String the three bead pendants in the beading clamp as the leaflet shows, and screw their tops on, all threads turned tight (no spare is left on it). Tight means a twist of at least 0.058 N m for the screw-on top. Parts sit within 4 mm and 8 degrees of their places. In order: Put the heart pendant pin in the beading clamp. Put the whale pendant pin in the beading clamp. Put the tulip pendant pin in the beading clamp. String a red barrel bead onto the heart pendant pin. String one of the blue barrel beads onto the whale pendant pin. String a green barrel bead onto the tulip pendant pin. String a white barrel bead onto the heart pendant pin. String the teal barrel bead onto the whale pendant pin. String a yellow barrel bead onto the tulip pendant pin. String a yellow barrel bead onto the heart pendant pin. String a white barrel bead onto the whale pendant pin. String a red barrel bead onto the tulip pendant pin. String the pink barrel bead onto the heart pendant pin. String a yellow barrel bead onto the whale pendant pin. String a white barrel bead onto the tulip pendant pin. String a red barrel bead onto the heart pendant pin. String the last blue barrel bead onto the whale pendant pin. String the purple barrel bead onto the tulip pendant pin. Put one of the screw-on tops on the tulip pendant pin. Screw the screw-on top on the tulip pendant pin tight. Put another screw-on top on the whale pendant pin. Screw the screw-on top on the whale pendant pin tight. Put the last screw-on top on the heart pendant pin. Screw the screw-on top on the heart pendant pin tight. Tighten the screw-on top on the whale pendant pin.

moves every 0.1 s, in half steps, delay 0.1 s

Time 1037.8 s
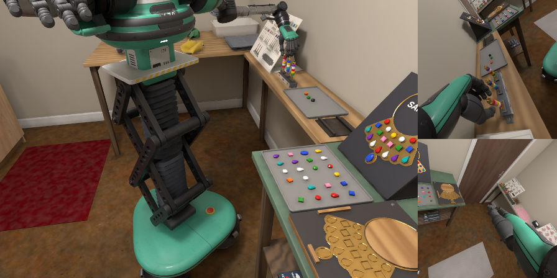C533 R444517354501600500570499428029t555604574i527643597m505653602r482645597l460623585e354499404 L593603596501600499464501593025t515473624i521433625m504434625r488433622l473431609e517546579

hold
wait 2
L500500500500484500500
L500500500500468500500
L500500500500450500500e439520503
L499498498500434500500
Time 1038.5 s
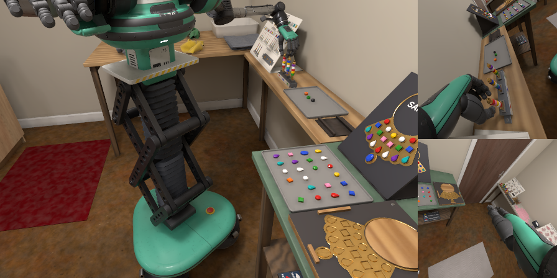C533 R444517354501600500570500428029t555604574i527643597m505653602r482645597l460623585e354499404 L594603596500600499444501583025t515473624i521433625m504434625r488433622l473431609e510549580

L497498500502428499500
L500498500502426499500
L502500499499426498500
L502500499499430498500
L500500500499444498500e464528481
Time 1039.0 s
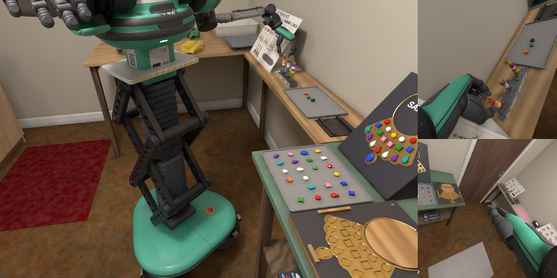C533 R444517354501600500570500428029t555604574i527643597m505653602r482645597l460623585e354499404 L593603596500600500404500529025t515473624i521433625m504434625r488433622l473431609e492554578

L500500500500460500500t500499500i500502500m500502500r500503500l500502500
L500500500500480500500t500496500i500504500m500504500r500505500l500505500
Lr500505500
Li500504500m500504500r500505500l500504500
Lt500497500i500504500m500504500r500505500l500504500
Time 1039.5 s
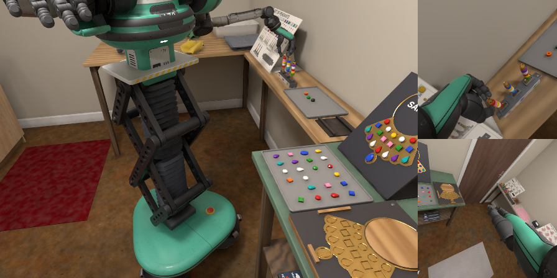C533 R444517354501600500570499428029t555604574i527643597m505653602r482645597l460623585e354500403 L593603597501600500401501511018t515470624i521437625m504438625r488438622l473436609e490558576

Li500504500m500504500r500505500l500504500
Lt500497500i500504500m500504500r500505500l500504500
Lt500497500i500504500m500504500r500505500l500504500
Lt500497500i500505500m500504500r500505500l500504500
Lt500501500i501500500m500504500r500505500l500504500
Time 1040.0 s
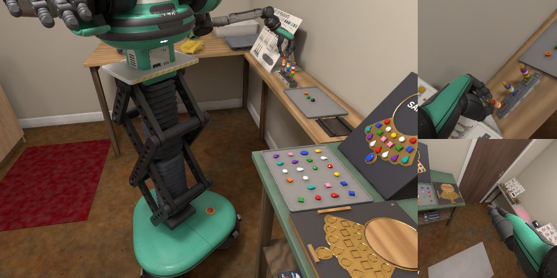C533 R444517354501600500570499428029t555604574i527643597m505653602r482645597l460623585e354500403 L593603596500600500401501511010t515467624i521442626m504444625r488446622l472442609e490558576

L500500500500506500500m500504500l500504500
L502500499500516500500m500504500l500504500
L502500499500528500500t500495499i499504499m500499500
L500500500500536500500t501488497i499508498m500500499
L500500500500540500500t501486497i499508498m500500499
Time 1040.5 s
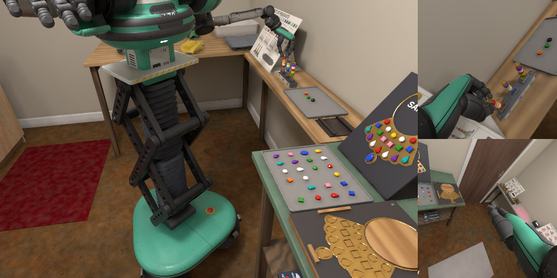C533 R444517354501600500570499428029t555604574i527643597m505653602r482645597l460623585e354500403 L593603596501600500405501530007t515466624i521442625m504447625r488449622l472447609e493556577

L501500502500542500500t501488497
L501498502500542500500i500509497m500502499
L502500499498542501500t500488496i499512496m500503499r500502500l500501500
L502500499500542500500
L500500500500542500500i499512496
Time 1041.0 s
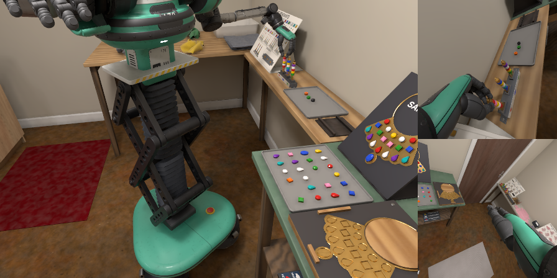C533 R444517354501600500570499428029t555604574i527643597m505653602r482645597l460623585e354500404 L594603596501600499424501565005t516464624i521442626m504448624r488451622l472448609e502553578

L500500500500540500500t499487496l500501500
L502500499500540500500i500513496
L502498499501542502500
L500500500501540502500t498488496i499513495
L500500500500532500500
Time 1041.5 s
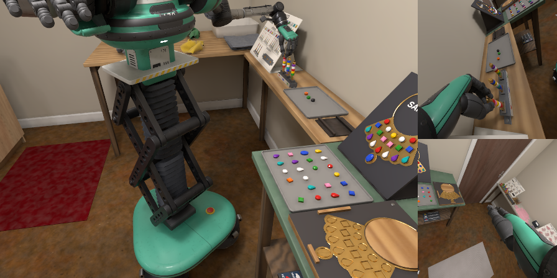C533 R444517354501600500570499428029t555604574i527643597m505653602r482645597l460623585e354500403 L594603596501600499453501589003t517463624i522442626m504449624r488451622l472449609e514548579

L500498500500522500500
L500498500500512500500t497487495i498515494
Lt496487495
hold
hold
hold
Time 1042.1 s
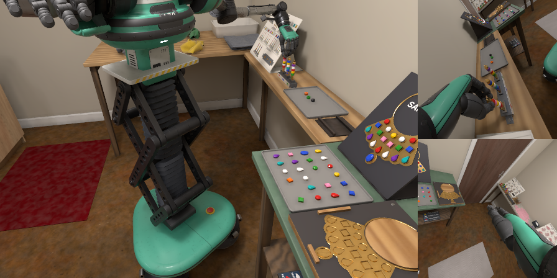C533 R444517354501600500570499428029t555604574i527643597m505653602r482645597l460623585e354500403 L594603596501600499463501593003t517463624i522441626m504449624r488451622l472449609e517547579

hold
hold
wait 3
Lt500489496i498513495
L498498504501502502500t500496499i499505499
Lt500501500i500499500
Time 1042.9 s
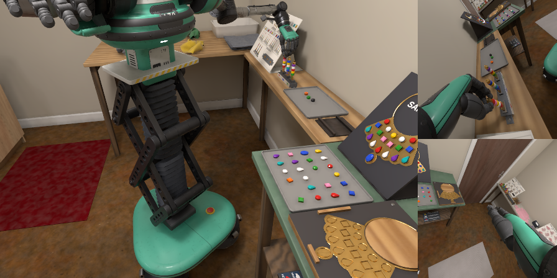C533 R444517354501600500570499428029t555604574i527643597m505653602r482645597l460623585e354500403 L594603596501600499463501593003t515463624i521441626m504450624r488451622l472449609e518547579

L498500501500500500500t500501500m500498500r500498500l500498500
Lt500502500i500499499m500497500r500497500l500497500
Lt500502499i500498499m500496500r500496500l500496500
Lt500505500i500495500m500493501r500494500l499494500
Lt500509500i500492499m500486501r500490500l500487500
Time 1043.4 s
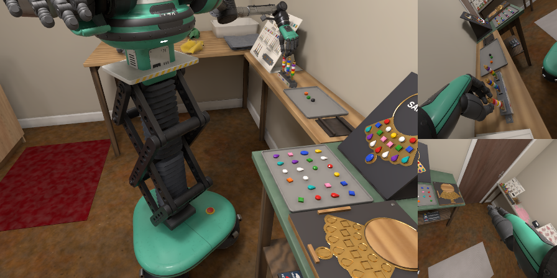C533 R444517354501600500570499428029t555604574i527643597m505653602r482645597l460623585e354500403 L593603596501600499463501593011t515467623i522437626m504445624r488447622l472445609e518546579

Lt500507501i499495500m500488501r500486500
hold
Li499501500l501495500
hold
hold
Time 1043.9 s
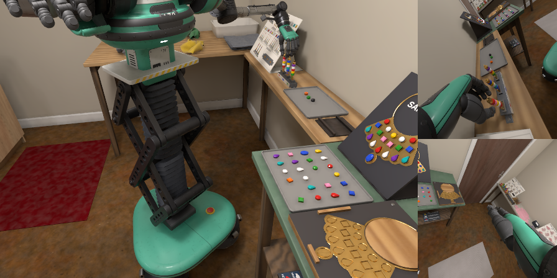C533 R444517354501600500570499428029t555604574i527643597m505653602r482645597l460623585e354500403 L593603596501600499463501593026t515474624i521433626m504433625r488433622l473431609e518546579

hold
hold
L500498500500488500500
L500498500500472500500
L499500498500454500500
L499500498500440500500
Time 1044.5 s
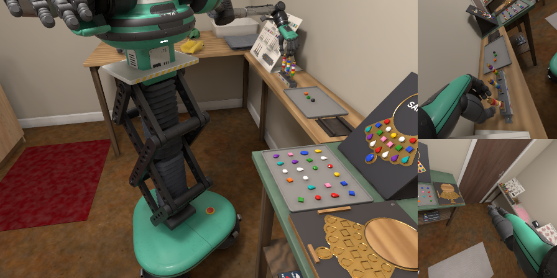C533 R444517354501600500570500428029t555604574i527643597m505653602r482645597l460623585e354500403 L594603596500600499446501584026t515474624i521433626m504433625r488433622l473431609e511550579

L499500498500434500500
L499498498500432500500e432522495
L500498497499432498500
L502500499499434498500
L500500500500448500500
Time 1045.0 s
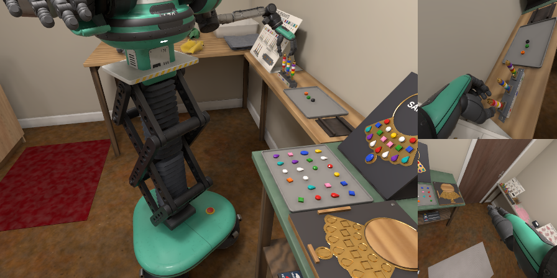C533 R444517354501600500570499428029t555604574i527643597m505653602r482645597l460623585e354500403 L593603596500600499407500536026t515474624i521433626m504433625r488433622l473431609e494556577

L500500500500464500500t500496500i500503500m500502500r500503500l500502500
Lt500494500i500506500m500504500r500505500l500505500
Lt500494500r500505500
L500500500500500500500t500495500i500506500m500504500r500505500l500505500
L500500500500498500500t500496500i500506500m500504500r500505500l500504500
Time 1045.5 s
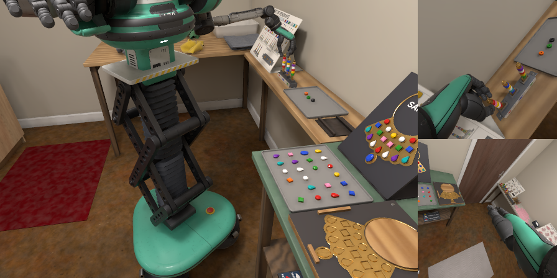C533 R444517354501600500570500428029t555604574i527643597m505653602r482645597l460623585e354500403 L593603596500600499402500520014t515467624i521439626m504437625r488438622l473436609e491557576

Lt500496500i500506500m500504500r500505500l500504500
Lt500500499i500501500m500504501r500506500l500504500
Lt500500499m500504500r500506500l500504500
Li500500499m500505500r500506500l500504500
L500500500500502500500m500506500l500505500
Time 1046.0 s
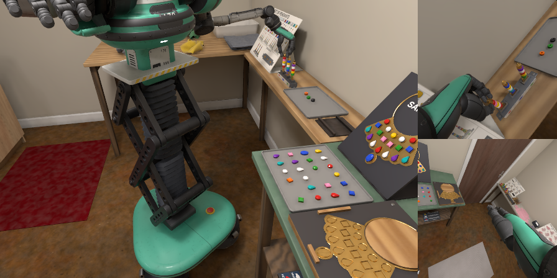C533 R444517354501600500570499428029t555604574i527643597m505653602r482645597l460623585e354500403 L593603596500600499402500519010t515467624i521441626m504444625r488447622l473442609e491557576

L500500500500508500500t500500501m500505500l500505500
L500498500500518500500t500498500i500503500m500500499
L500498500500528500500t501491498i500506499m500500499
L502500499500536500500t501487496i500507498m500501499
L502500499500540500500t501491497m500501499
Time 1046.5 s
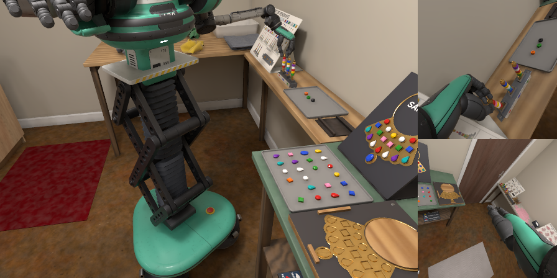C533 R444517354501600500570499428029t555604574i527643597m505653602r482645597l460623585e354500403 L593603596500600499408501539006t515465624i521442626m504447625r488449622l472447609e495556577

L500500500500542500500t501490497i499509497m500503499r500502500l500502500
L500500500500542500500t501490497i499510497
L500498500500542500500t500489497l500501500
L500498500500542500500
L501500502500540500500i499511496
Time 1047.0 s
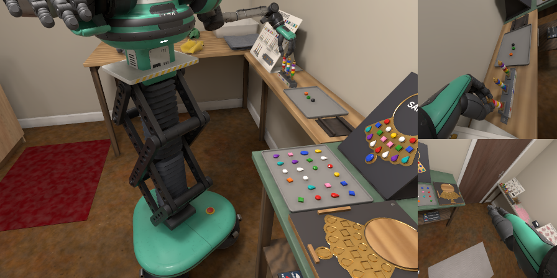C533 R444517354501600500570499428029t555604574i527643597m505653602r482645597l460623585e354500403 L593603596501600499430501571004t517464624i521441626m504449624r488451622l472449609e505552579

L500500500500540500500
L502498499500542500500t498489496
L502498499500542500500
L500500500501540502500
L500500500501532502500t496489496i500512495
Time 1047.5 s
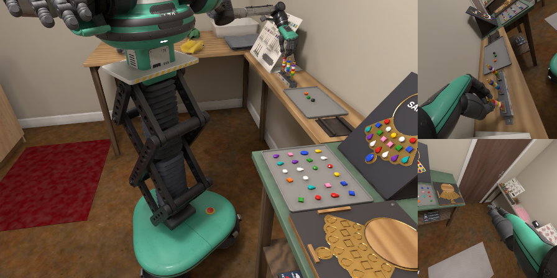C533 R444517354501600500570499428029t555604574i527643597m505653602r482645597l460623585e354500403 L594603596501600499462501592003t517464624i520441626m504450624r488451622l472449609e517547579

L500498500500522500500t496489496i500513495
L500498500500512500500
Lt498488496
Lt499487495i499514495
hold
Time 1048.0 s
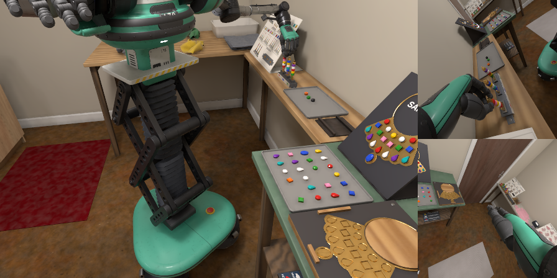C533 R444517354501600500570499428029t555604574i527643597m505653602r482645597l460623585e354500403 L594603596501600499472501596003t515463624i522441626m504450624r488451622l472449609e521545578

Lt499486495i498515494m500501500l500501500
hold
hold
hold
Lt499489497i499514495m501500500
Lt499492498i499513496m500499501
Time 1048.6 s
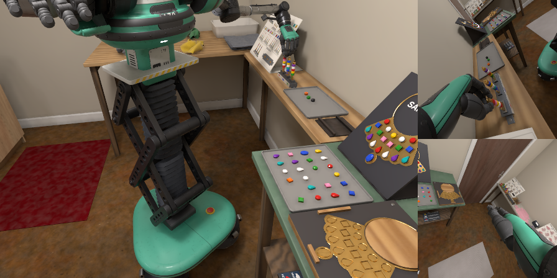C533 R444517354501600500570499428029t555604574i527643597m505653602r482645597l460623585e354500403 L594603596501600499472501596003t515463624i521441626m504450624r488451622l472450609e520545578

hold
Lt499493498i500511497
L500500503t500497499i500504499m500499500
Lt500500499i500499500
L500500503t500501500i499498500m500499500r500498500l500498500
L498500501500498500500t500502500i499498499m500498500r500497500l500497500
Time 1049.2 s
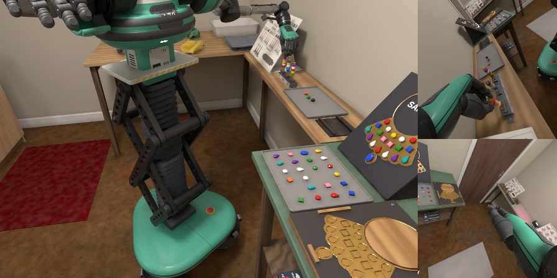C533 R444517354501600500570499428029t555604574i527643597m505653602r482645597l460623585e354500403 L594603596501600499472501596005t515465624i521440627m504450624r488451622l472450609e521545578

Lt500502500i500498499m500497500r500496500l500496500
Lt500505500i500496499m500492500r500494500l500494500
Lt500508500i500493499m500487500r500485500l500488500
Lt500506500i500495500m500487501
Lr500490500l500492500
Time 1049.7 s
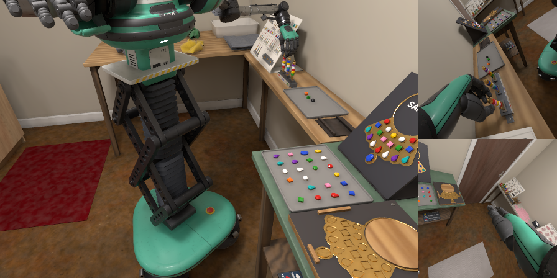C533 R444517354501600500570499428029t555604574i527643597m505653602r482645597l460623585e354500403 L593603596501600499471501596020t515471624i521434625m504440624r488440622l472439609e520545578

Lr500496500l500493500
Li500501500
Ll500497500
hold
hold
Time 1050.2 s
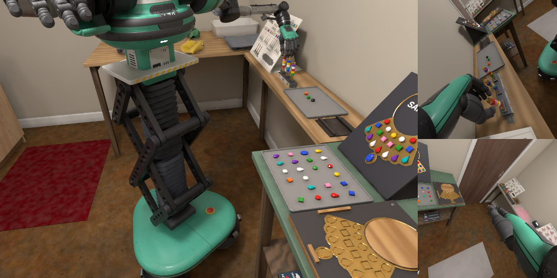C533 R444517354501600500570499428029t555604574i527643597m505653602r482645597l460623585e354500403 L593603596501600499471501596025t515473624i521433626m504434625r488433622l472431609e520545578

hold
L500498500500488500500
L500498500500472500500
L500500500500450500500e443522507
L499500498500434500500
L497500500500428500500
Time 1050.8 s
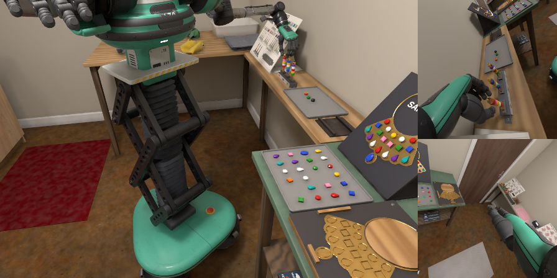C533 R444517354501600500570499428029t555604574i527643597m505653602r482645597l460623585e354499404 L593603596500600499440501580025t515473624i521433626m504434625r488433622l472431609e509550579

L499498498500426500500
L502498499500426500500
L502500499499430498500
L502500499499444498500e455508494
L500500500500462500500t500498500i500504499m500502500r500503500l500503500
